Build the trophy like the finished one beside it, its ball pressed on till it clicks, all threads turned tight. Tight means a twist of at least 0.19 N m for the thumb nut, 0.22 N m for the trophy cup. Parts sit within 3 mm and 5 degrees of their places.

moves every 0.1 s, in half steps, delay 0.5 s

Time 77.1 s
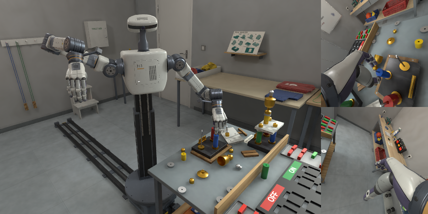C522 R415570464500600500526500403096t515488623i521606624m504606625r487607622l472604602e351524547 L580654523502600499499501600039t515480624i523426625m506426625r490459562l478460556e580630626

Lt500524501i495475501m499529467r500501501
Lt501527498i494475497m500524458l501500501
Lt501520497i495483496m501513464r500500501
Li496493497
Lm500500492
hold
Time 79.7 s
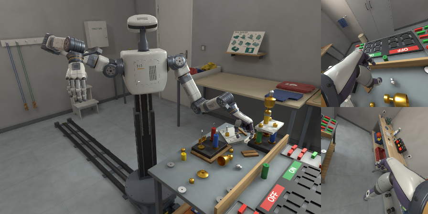C522 R415570464500600500526500403096t515488623i521606624m504606625r487607622l472604602e351524547 L610645487501596473407511535028t516483624i515424626m506457574r490460566l479460559e566638584

L536564459491458505500e515432438
L522564478495474503500
L508552493
L502530499500496500500
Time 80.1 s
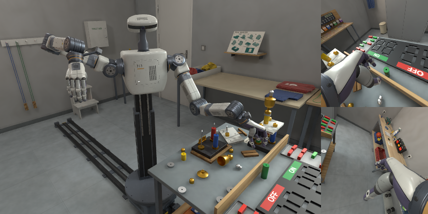C522 R415570464500600500526500403096t515488623i521606624m504606625r487607622l472604602e351524547 L623650472510593465401504484023t515481624i516430625m506456573r490460565l478461559e560630561

L500510500
L500502500
hold
hold
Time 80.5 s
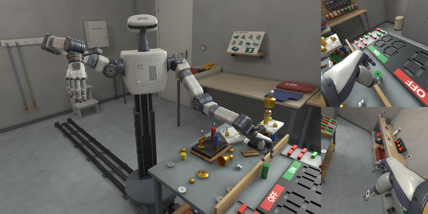C522 R415570463500600500526500403096t515488623i521606624m504606625r487607622l472604602e351524547 L630662464516592463409499459025t515481624i515426626m506457574r490460566l478461560e563617547

hold
L501518502
L503538501499502498500
L502544499
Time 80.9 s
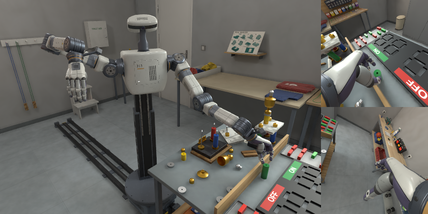C522 R415570464500600500526500403096t515488623i521606624m504606625r487607622l472604602e351524547 L630665464517592463409500458025t515481624i515426626m506457574r490460566l478461560e562616546

L502536499t500495500i500506500
L500522500
L500512500i500506500
L500506500t500496500i500506499
Li500506500
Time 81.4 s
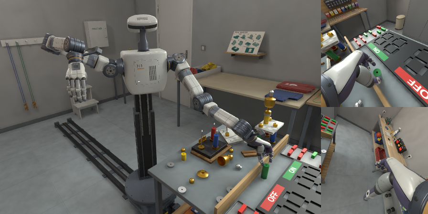C522 R415570464500600500526500403096t515488623i521606624m504606625r487607622l472604602e351524547 L630669464517592463409500458025t515481624i515426626m506457574r490460566l478461560e563615546

Lt500496500i500506500
Lt500498500i500502500
Lt501493498i501507497m500500499r500500498l501500499
Lt501487497i502511496m500500497r500500497l501500497
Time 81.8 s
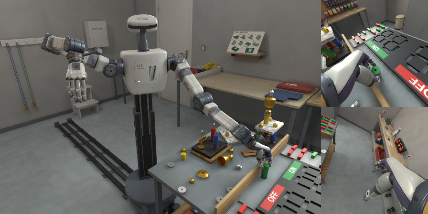C522 R415570464500600500526500403096t515488623i521606624m504606625r487607622l472604602e351524547 L631674464517591463409500459018t515477624i515431626m506457574r490460566l478461560e563614545

L500496500t501486496i502513496
L500476500t501485496m500500497r500500497
L499450503m500500497r500500497l501500498
L496420505500502500500i502513496m500500497l501500498
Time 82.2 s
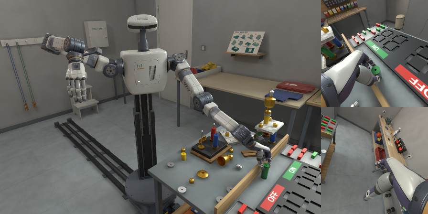C522 R415570464500600500526500403096t515488623i521606624m504606625r487607622l472604602e351524547 L631674464517591463409500459015t515476625i515434626m506457574r490460566l478461560e563614545

L492398507500508500500t501487497i502514496m500500497r500500497l500500498
L485384513500516500500t500487497m500500497l500500498
L474384524500524500500
L461392536500536500500m500500497r500499497l500499498
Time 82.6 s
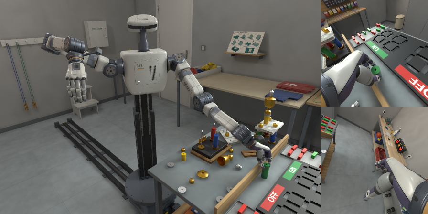C522 R415570463500600500526500403096t515488623i521606624m504606625r487607622l472604602e351524547 L630673464517591463409500459013t516474624i516435625m506456571r490460563l479461557e563614545

L449404548500548500500e513542559
L437426559500560500500e519546574
L428448564500570500500m500499498r500499499l500499498
L423472567500574500500
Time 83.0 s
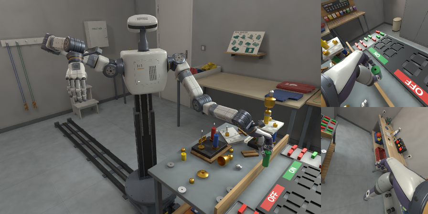C522 R415570463500600500526500403096t515488623i521606624m504606625r487607622l472604602e351524547 L629653466515591462407500464013t516474624i516435625m506456567r490460560l479460554e562620550

L423488567500574500500
L421496568501574502500t501486497r499499499
L423496567501574502500
L422498565499574503500
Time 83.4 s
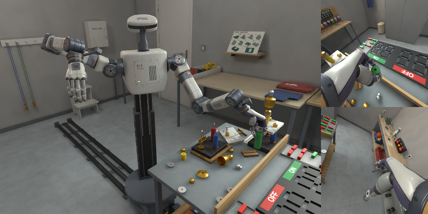C522 R415570463500600500526500403096t515488623i521606624m504606625r487607622l472604602e351524547 L620634473504591459400500490013t515474624i516435625m506456565r490459557l478460552e564629562

L422498565499574503500
L423498563501574502500
L421498564501574502500
L421500564499572503500
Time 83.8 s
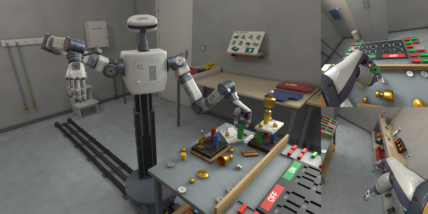C522 R415570464500600500526500403096t515488623i521606624m504606625r487607622l472604602e351524547 L603628488484592463409501542013t515474624i516435625m506455563r490459557l478459551e567637580

L423502563499572503500
L431504553501564502500
L442506544501554502500e520488528
L458510531501538502500e526484533
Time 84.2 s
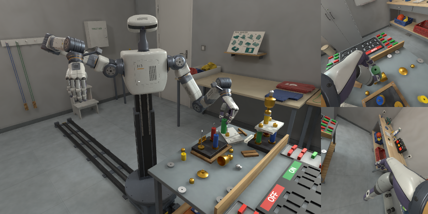C522 R415570464500600500526500403096t515488623i521606624m504606625r487607622l472604602e351524547 L583628504466592480449500586013t515474624i516435625m506455563r490458556l478459551e570639594

L474514519502524503500e517488525
L487508510e506496510
L497502502499504503500
hold
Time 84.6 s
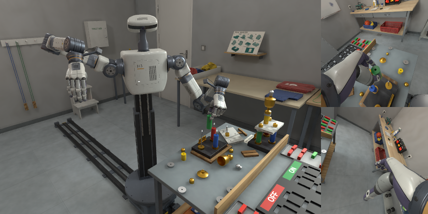C522 R415570464500600500526500403096t515488623i521606624m504606625r487607622l472604602e351524547 L566628518461592499497500600013t515474624i516435625m506455563r490458556l478459551e572638602

L502500499500500500500
L500502500
L496514498502500499500
L493526495503500498500
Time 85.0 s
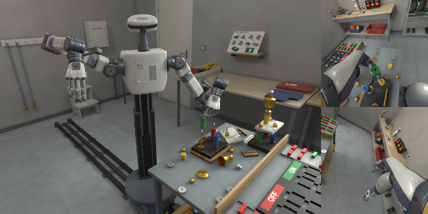C522 R415570464500600500526500403096t515488623i521606624m504606625r487607622l472604602e351524547 L560630523460592507517500599013t515474624i516435625m506455563r490458556l478459551e576636607

L495532496
L499536498
L501548502
L501562502
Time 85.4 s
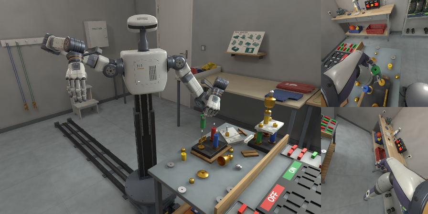C522 R415570464500600500526500403096t515488623i521606624m504606625r487607622l472604602e351524547 L560630523460591507518500598013t515474624i516435625m506455563r490458556l478459551e576636607

L498572501
L500572500
L500570500
L500568500e472512516
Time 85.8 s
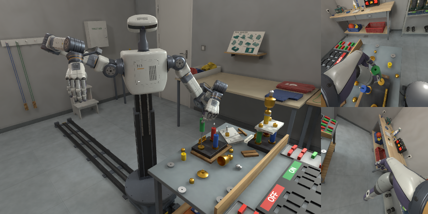C522 R415570463500600500526500403096t515488623i521606624m504606625r487607622l472604602e351524547 L559637522461592509518498598013t515474624i516435625m506455563r490458556l478459551e574637609

L500556500
L500538500
L498518501
L498506501
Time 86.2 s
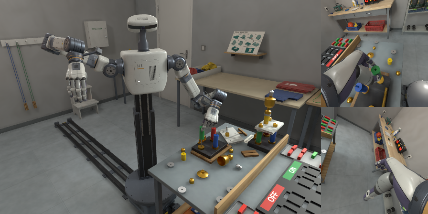C522 R415570464500600500526500403096t515488623i521606624m504606625r487607622l472604602e351524547 L559651523461592509518498598013t515474624i516435625m506455563r490458556l478459551e569640615

hold
hold
Lt502490497i501510497r500499500
L500500500t500497499i500503499
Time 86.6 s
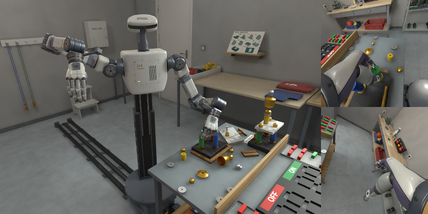C522 R415570464500600500526500403096t515488623i521606624m504606625r487607622l472604602e351524547 L559662522461592509518498598013t515474624i516435625m506455563r490458556l478459551e564641617

Lt500501500i500499500r500501500
L500496500t500503500i501497500r500501500
L500482500t500505500i501495500
L500462500t500506500i500492500m500501505r500500503l500500503
L500440500t500504500i499494500m500502507r500501504l500501503
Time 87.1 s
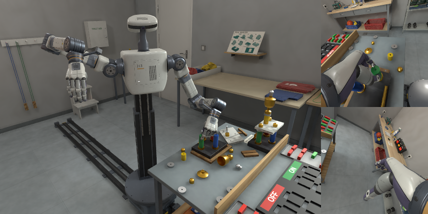C522 R415570464500600500526500403096t515488623i521606624m504606625r487607622l472604602e351524547 L559664523461592509518498598013t515474624i515435625m506455563r490458556l478459551e564641617

L500426500m500502508r500501507l501502506
L500422500m500500506l500501503e524490473
L500426500m500499504r500500504l501502503e523490471
L500442500m500499503r500500502l501501503e520490475
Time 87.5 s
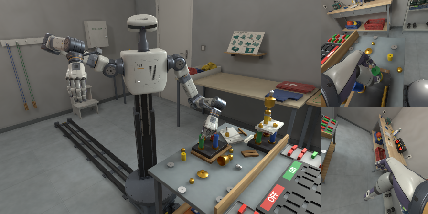C522 R415570464500600500526500403096t515488623i521606624m504606625r487607622l472604602e351524547 L559661523461592509518498598020t515478624i516431625m506455563r490458556l478459551e565641617

L502460499t500499500r500500502
L500482500r500500502
L500494500
Ll500499501
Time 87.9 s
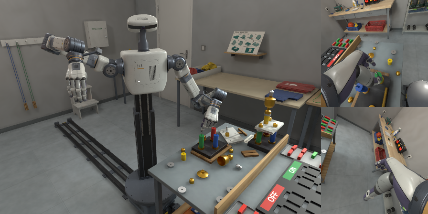C522 R415570464500600500526500403096t515488623i521606624m504606625r487607622l472604602e351524547 L559646523461592508518499598024t515481624i515426625m506457572r490460563l478460556e569639614

hold
B500500501
B500500506
B500500516
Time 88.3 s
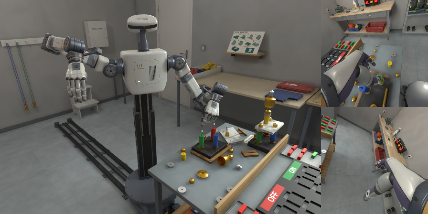C522 R415570464500600500526500403096t515488623i521606624m504606625r487607622l472604602e351524547 L559639523461592509518498598024t515480624i515426625m506457574r490460566l479461559e573638610

B500500529
B500500541
B500500551
B500500559
B500500566
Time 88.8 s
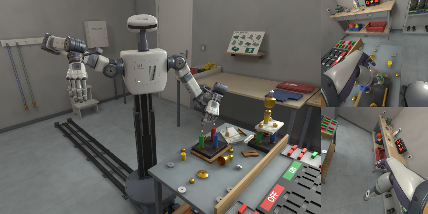C522 R417570463500600500527500404096t515488623i521606624m504606625r487607622l472604602e351524546 L560638524461592508517498599024t515480624i515426625m506457574r490459566l479461560e573638611

L500500500502500499500 B500500571
B500500576
B500500578
B500500578
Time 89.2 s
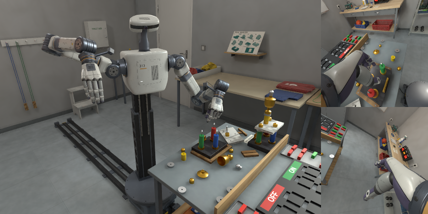C522 R436570457500600500540500408096t515488623i521606624m504606625r487607622l472604602e359524533 L570639536460592503504499600024t515480624i515426625m506457574r490459566l479461560e572638623

B500500574
B501500570
B501500565
B500500559
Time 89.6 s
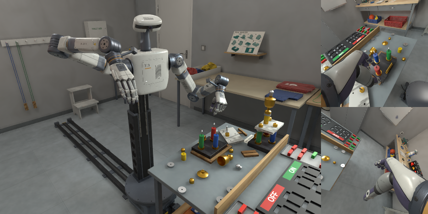C522 R470570454500600500559500419096t515488623i521606624m504606625r487607622l472604602e378524512 L584639560461592495482498598024t515480624i515426625m506457574r490459566l479461560e567638644

L500500500500500500500 B500500549
B500500538
B500500527
B500501516
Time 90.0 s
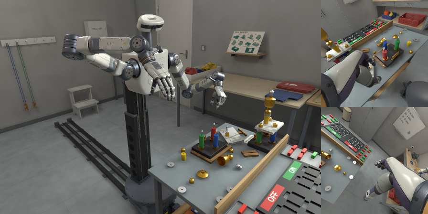C522 R504570458500600500575500434096t515488623i521606624m504606625r487607622l472604602e402524494 L592639587463592486460498592024t515480624i515426625m506457574r490459566l479461560e556638665

hold
hold
L499500498
hold
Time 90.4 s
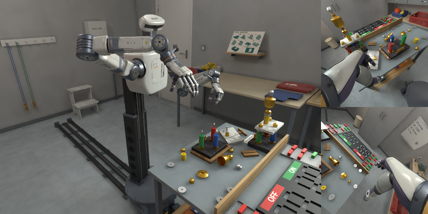C522 R525570464500600500584500445096t515488623i521606624m504606625r487607622l472604602e420524484 L593639604465592481448498585024t515480624i515426625m506457574r490459566l479461560e546638677

hold
hold
L489492485
L477488467500502500500t500506500i500494500
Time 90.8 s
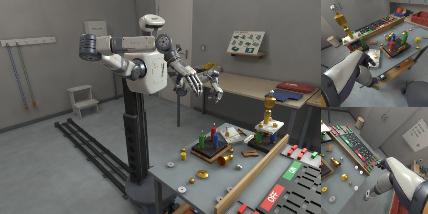C522 R528570465500600500585500447096t515488623i521606624m504606625r487607622l472604602e424524483 L593639606465592480446498584024t515480624i515426625m506457574r490459566l479461560e544638680

L457496441500504500500
L444510422500506500500
L435522410500506500500e483524450
L431528408498506501500e477528444
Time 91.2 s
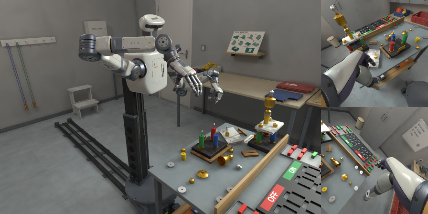C522 R527570465500600500585500447096t515488623i521606624m504606625r487607622l472604602e424524483 L593639606465592480446498584024t515480624i515426625m506457574r490459566l479461560e544638680

L430530406498506501500e474526443
L430532406499508498500e474522443
L429534404499508498500e471520441
L429534404498506501500
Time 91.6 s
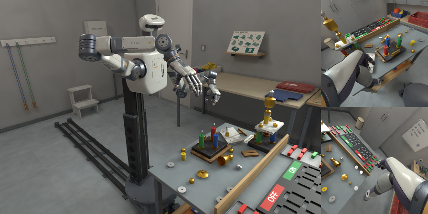C522 R527570465500600500585500447096t515488623i521606624m504606625r487607622l472604602e424524483 L584639592465592482449498586032t515485624i515420625m506456574r490459566l479461560e545640674

L431532404498506501500e480512445
L431532404498506501500e504502459
L433532407500506500500e522496467
L431534408499506498500e537490465
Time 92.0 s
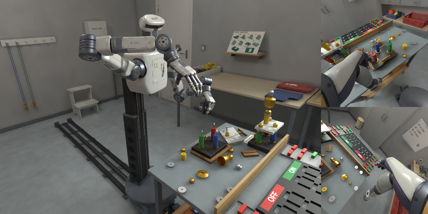C522 R527570465500600500585500447096t515488623i521606624m504606625r487607622l472604602e424524483 L569646572464592483454498589032t515486624i515420625m506456574r490459566l479461560e540645662

L431534408497506499500e551482460
L433534407498506501500e559476450
L432534405498506501500e538480434
L433534407498506501500e498492423
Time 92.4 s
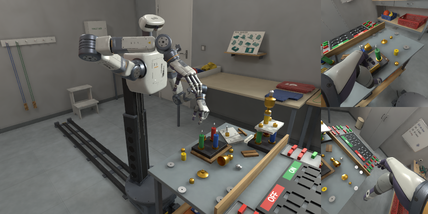C522 R527570465500600500585500447096t515488623i521606624m504606625r487607622l472604602e424524483 L556652554463591484458498591032t515486624i515420625m506456574r490459566l479461560e537647651

L432534405498506501500e468498417
L432534405498504501500e463492415
L429534404498506501500e492476413
L431538408498506501500e518458411
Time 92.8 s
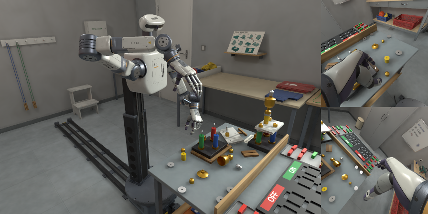C522 R527570465500600500585500447096t515488623i521606624m504606625r487607622l472604602e424524483 L539660532463592486463499593032t515486624i515420625m506456574r490459566l479461560e547644641

L442540415500504500500e527450413
L451540427498504501500e516450419
L466538448498502501500e507462440
L481532471e503474466
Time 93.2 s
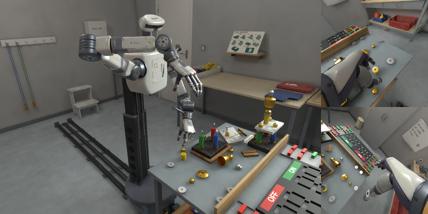C522 R527570465500600500585500447096t515488623i521606624m504606625r487607622l472604602e424524483 L524667511461591487467499595032t515486624i515420625m506456574r490459566l479461560e544642624

L494518490e503488485
L501506497
hold
hold
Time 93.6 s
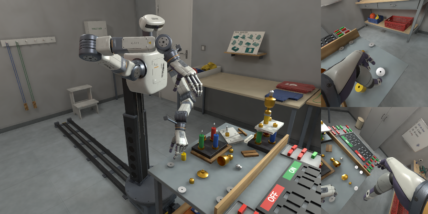C522 R528570465500600500585500447096t515488623i521606624m504606625r487607622l472604602e424524483 L512675495461591489472500596032t515486624i515420625m506456574r490459566l479461560e547633605

L500520500e504494495
L499540498e506490490
L502544499e506488487
L502538499t500494500i500505500e505488488
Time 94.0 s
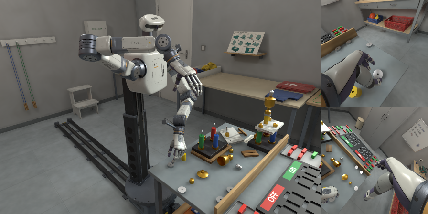C522 R527570465500600500585500447096t515488623i521606624m504606625r487607622l472604602e424524483 L511679492461591488471500596032t515486624i515420625m506456574r490459566l479461560e548629601

L502526499e502492492
L500514500i500505500e500498496
Lt500496500i500504500e499502498
Lt500497500i500504500
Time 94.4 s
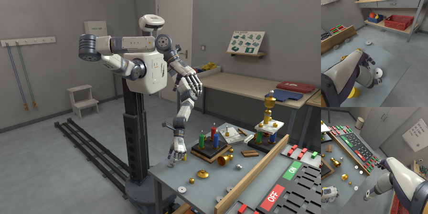C522 R527570465500600500585500447096t515488623i521606624m504606625r487607622l472604602e424524483 L510684492461591488471500596032t515486624i515420625m506456574r490459566l479461560e548628600

Lt500497500i500504500
Lt500499500i500502500
Lt500494499i501506499m500500498r500500499l500500499
Lt500489498i501510498m500500497r500500497l500500497
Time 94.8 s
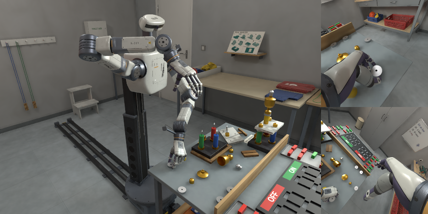C522 R527570465500600500585500447096t515488623i521606624m504606625r487607622l472604602e424524483 L511689492461591488471500596025t515481624i515425625m506456574r490459566l479461560e549626598

L500496500t501488498i502512498m500500497l501500497
L500476500t501487497i501513497m500500497r500500497
L503448501t501487497m500500497r500500497l501499498
L511418503t501489498i501511498m500500497l501500498
L520396507500502500500t501494499i501506499m500500497r500500497l500500498e560458500
L536388514m500500497r500500497l500500498e579440501
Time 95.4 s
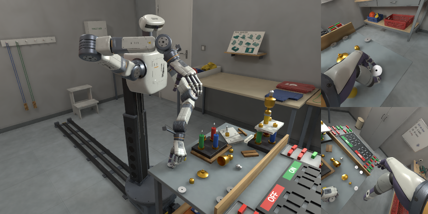C522 R527570465500600500585500447096t515488623i521606624m504606625r487607622l472604602e424524483 L511689492461591488471500596021t515479624i515428625m506456573r490459565l478461559e549627598

L554394522t501492499i501508499m500500497l500500498e575446515
L576408532t501490498i501510498m500500497r500499497l500499498e568464535
L592424540t501489498i501511498l500499498
L606446545500502500500t501487497i501512497m500499498
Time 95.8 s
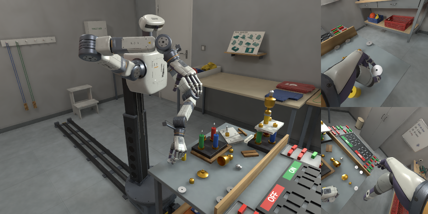C522 R527570465500600500585500447096t515488623i521606624m504606625r487607622l472604602e424524483 L512679492461591488471500596020t515478624i515429625m506456569r490460561l479460556e553625599

L615464547t501486497i502514497r500499499l500499499
L617476548l500499499
L616478546500502500500t501488498i502511498m500499499r500499499
L615480547t500493499i500507499r499499499
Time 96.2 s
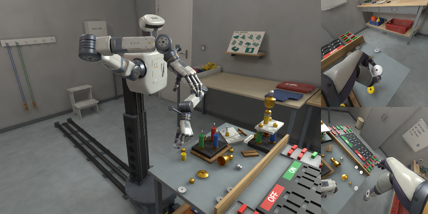C522 R527570465500600500585500447096t515488623i521606624m504606625r487607622l472604602e424524483 L522656497461591488472500596020t515478624i515429625m507456565r490460559l479460553e568615603

L615482547502502499500t500495499i500505499m500500501
L611486545r500500501l501501501e530470552
L597490541t501494499i501506499m500501502
L572500530
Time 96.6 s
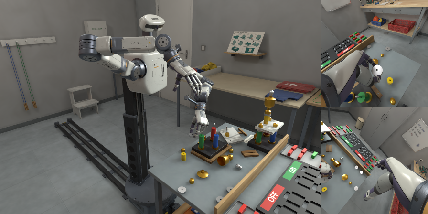C522 R527570465500600500585500447096t515488623i521606624m504606625r487607622l472604602e424524483 L546647507461591488472501596020t515477624i515429625m506455563r490458557l478458551e581609616

L548508519
L523508508
hold
L500500500
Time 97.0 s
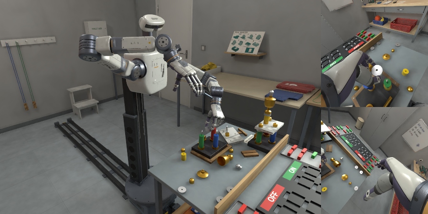C522 R527570465500600500585500447096t515488623i521606624m504606625r487607622l472604602e424524483 L570644517461592489474500596021t515478624i515428625m506455564r490458556l478458551e589603629

hold
L500502500
L501512502498500504500
L502522503496500505500
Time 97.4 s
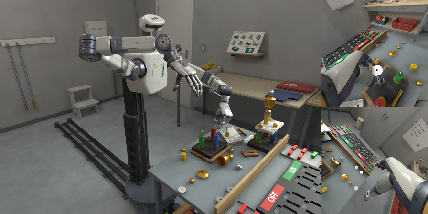C522 R528570465500600500585500447096t515488623i521606624m504606625r487607622l472604602e424524483 L582644522461592489474500596021t515478624i515428625m506456565r490458557l479459552e590602633

L503526505496500505500
L501526502
L500534500
L497544499t500495499i500504499r500500501l500500501
L497542499t499495499i500505499
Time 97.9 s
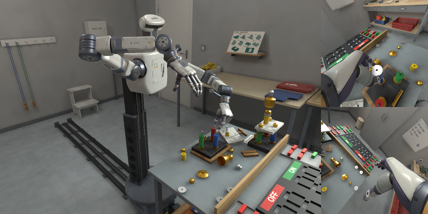C522 R527570465500600500585500447096t515488623i521606624m504606625r487607622l472604602e424524483 L582645522461591489474500596021t515478624i515428625m506456565r490458557l479459552e590602633

L500530500t499495499i500505499m500500499r500499499l500499500
L501514502t499500501i499500501m500501510r500502508l500502507
L501506502t499501502i499499502
Lt500500502i500500502
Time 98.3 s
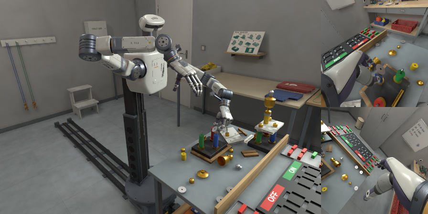C522 R527570465500600500585500447096t515488623i521606624m504606625r487607622l472604602e424524483 L582651523459590487474502596015t516474624i516433625m506456565r490458557l479459552e588606634

Lt500497501i500503501
Lt500494500i501506500
Lt500494500i501507500
Lt500494500i501507500
